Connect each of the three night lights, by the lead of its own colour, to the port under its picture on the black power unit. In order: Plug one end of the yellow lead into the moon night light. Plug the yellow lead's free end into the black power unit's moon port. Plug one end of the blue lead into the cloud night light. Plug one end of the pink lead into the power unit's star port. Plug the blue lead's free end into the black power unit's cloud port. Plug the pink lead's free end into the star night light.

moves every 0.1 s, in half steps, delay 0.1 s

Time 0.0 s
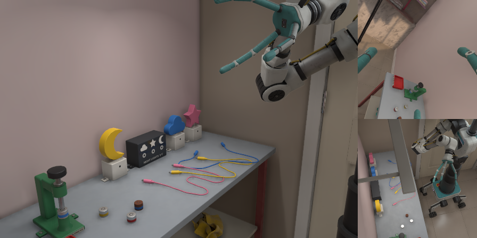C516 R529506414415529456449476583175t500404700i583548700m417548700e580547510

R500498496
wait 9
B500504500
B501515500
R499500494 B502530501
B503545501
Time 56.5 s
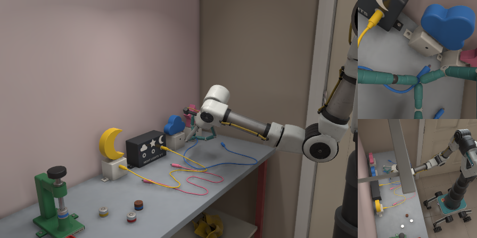C516 R511612552471575559564470570006t500494667i510506665m493506668e606584465

R489504526510454502500e561490554
R487512527508456503500e557488554
R485526528506466504500e541486544
R482538527505476502500
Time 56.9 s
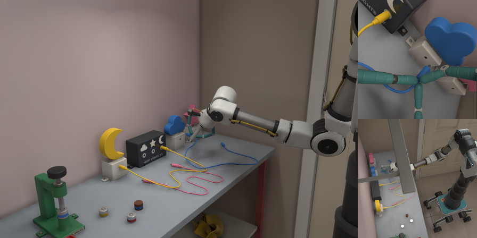C516 R508614557455572553543466583006t500494667i510506665m493506668e617582474

R484540522503486501500
R488536515
R494524505
hold
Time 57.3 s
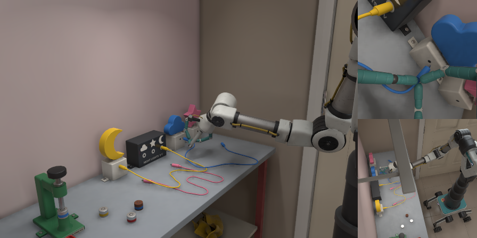C516 R505620560452571551538465585006t500494667i510506665m493506668e618581477

R499500498501500502500
hold
hold
R501498497
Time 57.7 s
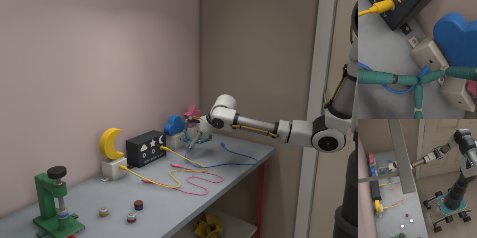C516 R505621561451571551538465585006t500494667i510506665m493506668e618581476

R498498496
R494500496500502500500
R490500498
R489500501
R491498505
R494496505
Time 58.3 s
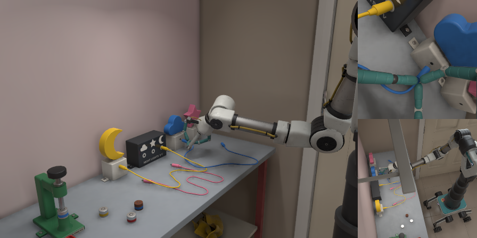C516 R504622561452571551539465585006t500494667i510506665m493506668e616581476

R496494505505500506500
R496492502512500514500
R496490502521500523500
R496488502524500528500t500504498i498499499m506494496
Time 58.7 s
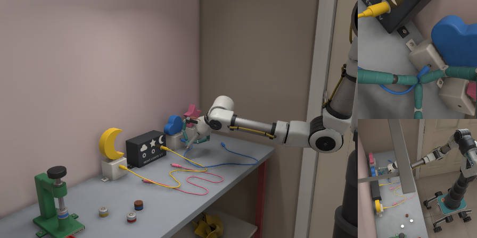C516 R503621562449567554541464584005t500494667i510506665m493506668e617582474

R496490500522500525500i499500500m505495497e521516462
R496492500514500518500i499499499m506495496
Rt500504498i499499499m507494495
Rt500505498i498499499m508494495
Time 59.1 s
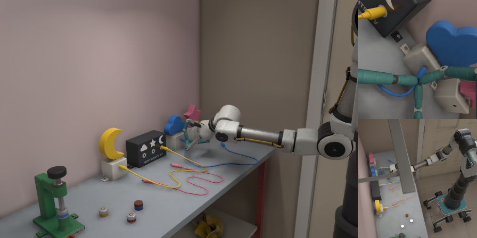C516 R502619563441554560545461580005t500494666i509505665m492506668e620585469

Rm508493495
hold
hold
R493494504m509493495
R490494507
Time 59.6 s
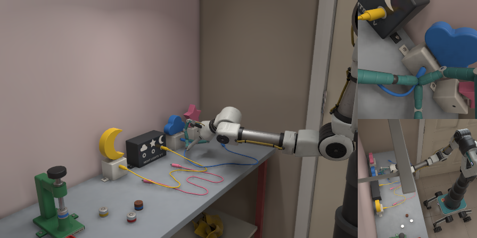C516 R502619563441553560546461580003t500494666i507504664m492506668e620585468

R486492512
R484492513
hold
R487492509
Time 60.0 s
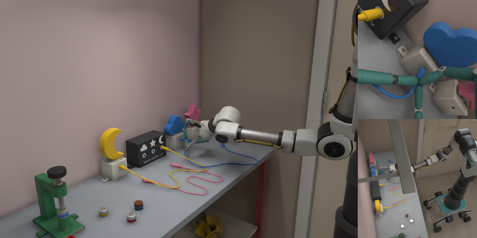C516 R501619564441553560546461580003t500495666i507504664m492507669e619584469

hold
hold
R488492508
R484492513
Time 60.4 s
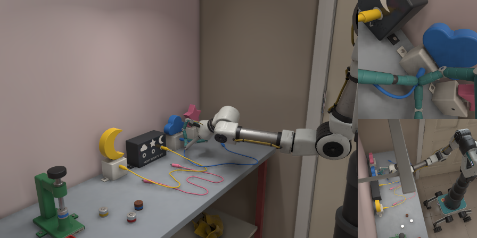C516 R500619564441553560546461580004t500494666i507504664m492507668e618584469

R484492513
R486492512
R494494505
R500496500t500505499m509493495
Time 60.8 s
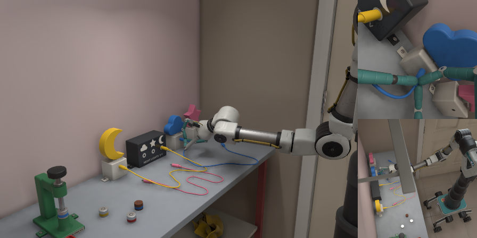C516 R500619564441553560546460580004t500494665i507504664m492507668e618584469

R501496497t500501500i502501501m505495497
Rt500492501i507504502m497500498
R501496497t500487502i509505503m491503499
R502496495t500487502i508504503m490504500
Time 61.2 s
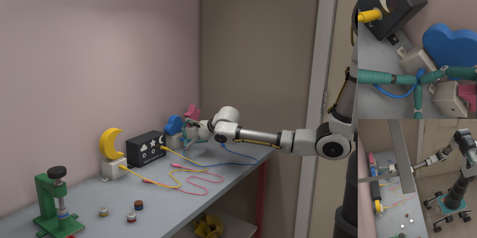C516 R500619564440553560546461580016t500486667i513508666m489507667e618584469

R503486487t500494501
R502474479m498501500
R501456462499500498500
R500444444498498496500e515502494
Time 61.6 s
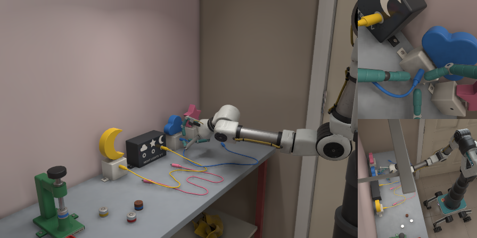C516 R500616562441553560546461580028t500480668i517510668m482510668e619585468

R499440420495492489500e518500504
R499446402489486483500e515498512
R499462388484482477500e506496517
R498476382481480472500e497494517
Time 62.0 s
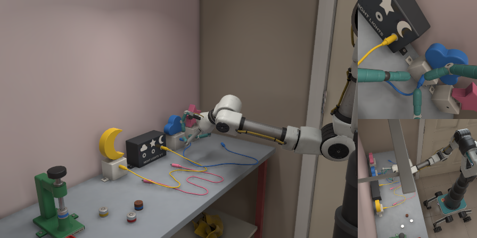C516 R500608547442561554538462584028t500480668i517510668m482510668e621585468

R497488380480478470500
R496498383479476468500
R496518387477476469500
R496538396478478471500
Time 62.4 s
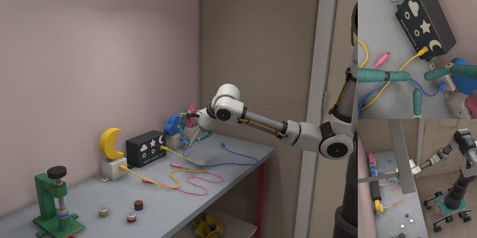C516 R500608527448576539521466592028t500480668i517510668m482510668e618584470

R497560416480480474500
R498570438485484479500
R499564458e496500500
R500548473495494494500
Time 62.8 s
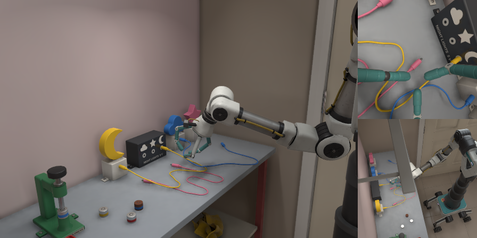C516 R500620515455585527508473596028t500480668i517510668m482510668e616584468

R502528486
hold
hold
hold
